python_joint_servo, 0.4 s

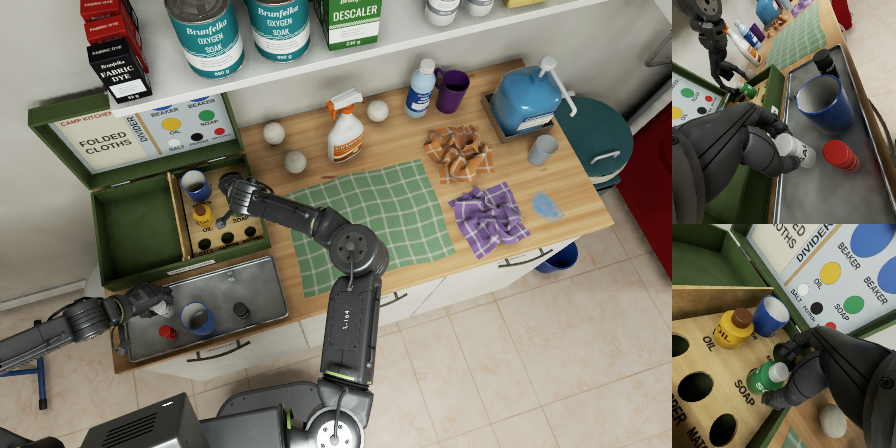R joints 97 24 -113 79 74 -38 41, 641 -51 1000, 2 0 -100, 89 45 2, 55, tips 13 5 105, 19 73 106, 5 73 105, -9 33 56, -18 33 50. L joints 98 66 -116 134 64 -39 24, 401 147 989, 0 0 -100, -61 80 0, 23, tips 13 -21 104, 20 -57 105, 5 -57 105, -8 -34 48, -18 -34 43. Torso joints 783. Base. Camera 117 -214 2077, 36 -7 -93, -17 -98 1
right.servo_j([1.689, 0.417, -1.980, 1.385, 1.294, -0.671, 0.721])
right.gripper.move(0.055)
right.move_thumb(0.013, 0.005, 0.105)
right.move_index(0.019, 0.073, 0.106)
right.move_middle(0.005, 0.073, 0.105)
right.move_ring(-0.009, 0.033, 0.056)
right.move_little(-0.018, 0.033, 0.050)
left.servo_j([1.710, 1.152, -2.024, 2.330, 1.124, -0.685, 0.420])
left.gripper.move(0.023)
left.move_thumb(0.013, -0.021, 0.104)
left.move_index(0.020, -0.057, 0.105)
left.move_middle(0.005, -0.057, 0.105)
left.move_ring(-0.008, -0.034, 0.048)
left.move_little(-0.018, -0.034, 0.043)
torso.move(0.783)
base.move(0.000, 0.000, 0.000)

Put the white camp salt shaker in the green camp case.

right.servo_j([1.798, 0.600, -1.953, 1.655, 1.443, -0.704, 0.491])
right.gripper.move(0.056)
right.move_ring(-0.009, 0.034, 0.055)
left.servo_j([1.863, 1.072, -1.915, 2.270, 1.348, -0.816, 0.459])
left.gripper.move(0.009)
left.move_thumb(0.015, -0.040, 0.098)
left.move_index(0.019, -0.046, 0.102)
left.move_middle(0.005, -0.046, 0.101)
left.move_ring(-0.008, -0.035, 0.047)
left.move_little(-0.018, -0.035, 0.043)
torso.move(0.782)
